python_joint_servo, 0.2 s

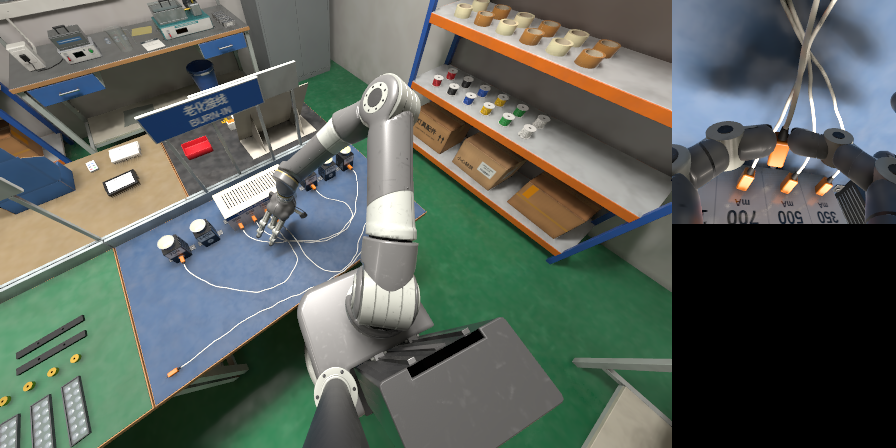R joints 31 58 48 114 -61 31 -87, 544 159 868, 3 31 -95, -61 76 23, 8, tips 0 -18 158, 30 94 176, 0 13 159, -30 95 176. Torso joints 845. Base. Camera 2 130 1698, 46 -20 -86, -39 -92 0
arm.servo_j([0.537, 1.017, 0.833, 1.989, -1.056, 0.542, -1.522])
arm.gripper.move(0.008)
arm.move_thumb(0.000, -0.018, 0.158)
arm.move_index(0.030, 0.094, 0.176)
arm.move_middle(0.000, 0.013, 0.159)
arm.move_ring(-0.030, 0.095, 0.176)
torso.move(0.845)
base.move(0.000, 0.000, 0.000)

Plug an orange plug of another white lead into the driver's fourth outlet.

arm.servo_j([0.552, 1.070, 0.810, 1.899, -1.056, 0.540, -1.454])
arm.gripper.move(0.000)
arm.move_thumb(0.000, -0.004, 0.149)
arm.move_middle(0.000, -0.009, 0.145)
